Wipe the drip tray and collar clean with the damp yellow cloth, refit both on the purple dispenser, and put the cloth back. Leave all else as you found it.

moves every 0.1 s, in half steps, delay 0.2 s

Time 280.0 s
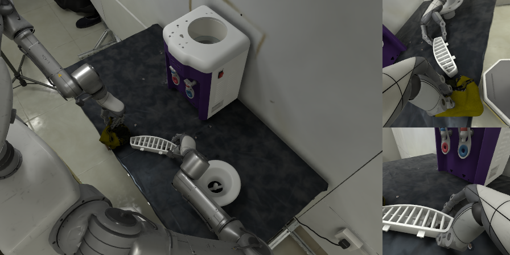C559 R482763383445582517530500596037t514523634i526578635m507575635r488570631e540702273 L421748402474595485404476514001t516463635i525447635m507446637r489449631e345641442

R510498515500448500500t496517496 L511498517500518500500t503473490i496514494m498510495
R512498513500448500500t496517496 L513496521500522500500t502479493i496511496m500508496
R512498513500448500500t496517496 L513494523500524500500t503478493
R512496513499448498500t496517496e462346690 L514494525502526499500t503474491i495512495m500509495e574448501
R511496511499446496500t496517496 L517494527503528501500t504470488i496515493m499511494e581450498
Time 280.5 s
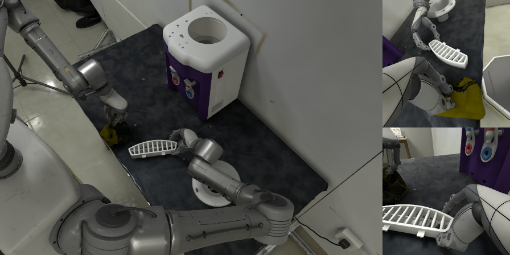C559 R483763386442581493487499599037t514523634i526578635m507575635r488570631e548667307 L424747407472595490407476529002t516464635i526447635m506446637r489449631e357632444

R500496506499444498500t496517496e427438635 L518494529501530502500t504467486i495517492e594446493
R496496506499444498500t496517496e435480595 L518494529501530502500t505464484i495519491m500512493e581456491
R492496501497444499500t496517496e443506572 L521492526503530501500t505461482i496522489m499513493e540494499
R486498497497446499500t496517496e449518555 L520494522503530501500t505461482
R483498496499452498500t496517496e460526540 L515494522500528500500t505461482
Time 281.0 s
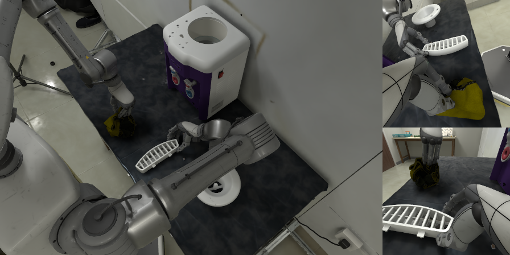C559 R484762388454582467440499580037t514523634i526578635m507575635r488570631e533653338 L429746417471596498419476553001t516463635i525447635m509446637r489449631e374622443

R485500495499460498500t496517496e468528528 L513494523500526500500t505461482
R491498495498474501500t496517496 L512494519501522502500t505461482i493520490
Rt496517496 L510496513501518502500t505461482
Rt496517496 L510496509500514500500t505461482
Rt496517496 L507496506500510500500t505461482
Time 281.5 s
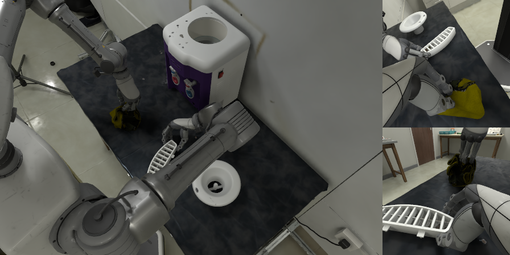C559 R482762387469582452416500555037t514523634i526578635m507575635r488570631e526657344 L433745423471596505433476571001t516463635i526447635m509446637r489449631e373627444

Rt495517496 L504498505500506500500t505461482
Rt495517496 Lt505461482
Rt495517496 Lt505461482
Rt495517496 L499498496t505461482
Rt495517496 Lt505461482
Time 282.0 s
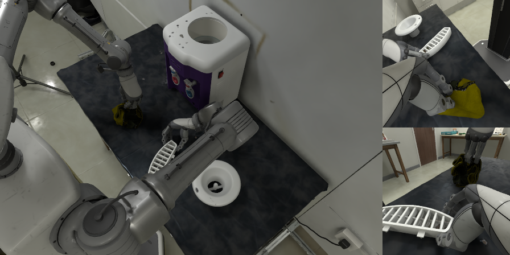C559 R482762387469582452416500555037t514523634i526578635m507575635r488570631e526657344 L434745425472596507438476575001t516463635i526447635m509446637r489449631e374629444

R499498498t495517496 Lt505461482
Rt495517496 Lt505461482
Rt495517496 Lt505461482
Rt495517496 Lt505461482
Rt495517496 Lt505461482
Rt497511498i499492499m500498500 Lt505461482
Rt499503500i500498500m500499500 Lt505461482
Rt500499500i500501500m500501500r500501500 Lt505461482
Lt505461482
Rt500500499i500501500m500501500r500502500 Lt505461482
Rt500499500i500501500m500501500r500502500 Lt505461482
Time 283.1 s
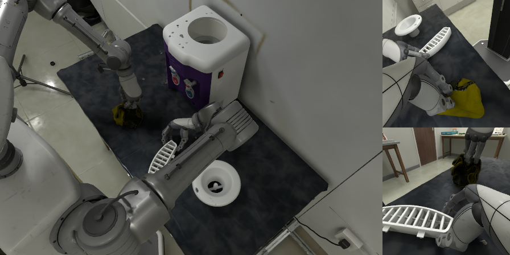C559 R482762387468582452416500555041t514521634i526580636m507576635r488570631e526657344 L434745425472596507438476575001t516463635i526447635m509446637r489449631e373629444

Rt499497500i500504500m500504500r500504500 Lt505461482
Rt499494500i500507500m500509500r500510500 Lt505461482
Rt499492500i499509500m500511500r500513500 Lt505461482
Rt499491500i499509500m500511500r500514500 Lt505461482
Rt499494500i499505500r500511500 Lt505461482
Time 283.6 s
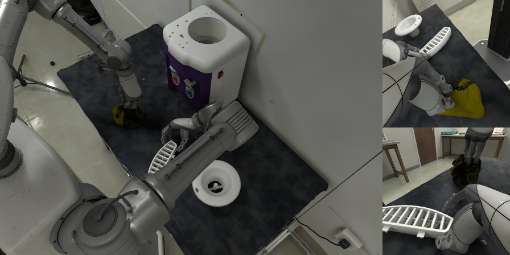C559 R482762387468582452416500555058t513514634i525589636m507587635r488583631e526657344 L434745425472596507438476575001t516463635i526447635m509446637r489449631e373629444

Rr500507500 Lt505461482
Lt505461482
Lt505461482
Lt505461482
Lt505461482
R499492498 Lt505461482
R503472501e508490493 Lt505461482
